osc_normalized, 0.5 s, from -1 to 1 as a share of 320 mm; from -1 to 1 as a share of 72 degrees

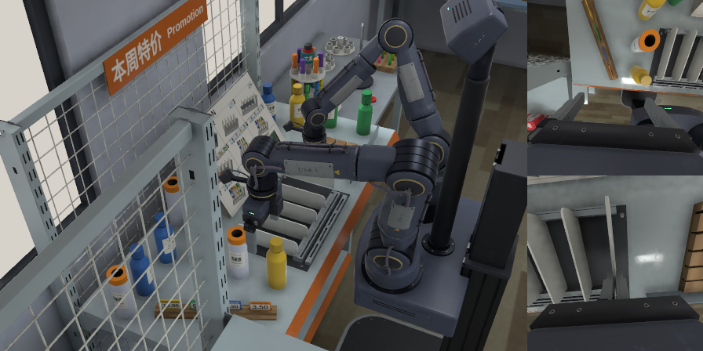R 404 -145 86, 0 -1 -100, 0 -100 1, 3. L 335 346 291, 0 0 -100, 0 -100 0, 110. Base. Camera -113 1234 1278, 35 -69 -64, -90 -43 -2

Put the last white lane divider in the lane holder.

[0.001, -0.001, -0.021, 0.000, 0.000, 0.000, 0.99, -0.001, 0.000, 0.000, 0.000, 0.000, 0.000, -1.00, 0.000, 0.000, 0.000]
